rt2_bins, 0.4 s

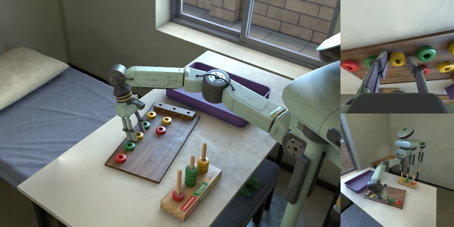R 722 353 34, -31 -14 -94, 40 -92 0, 50. Base. Camera -376 884 1065, 67 -42 -61, -51 -86 2

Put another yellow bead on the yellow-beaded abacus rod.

0 128 128 128 128 128 128 247 128 128 128
